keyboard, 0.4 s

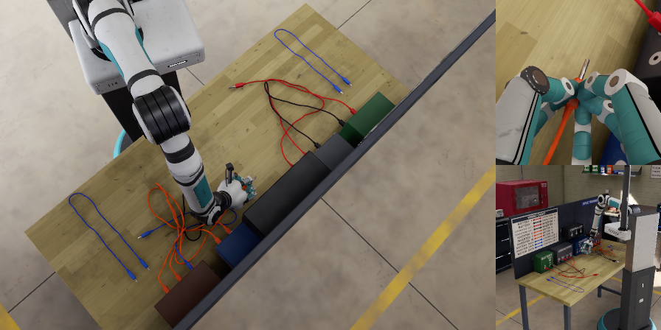R 47 1297 346, 50 71 50, 50 23 -83, 6, tips 0 -10 141, 7 -3 140, 5 8 141, -3 14 143, -11 -9 143. Base. Camera 1351, 4 95 31, 100 -4 0

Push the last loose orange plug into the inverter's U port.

> a33 r36 s28 i1 e13 x6
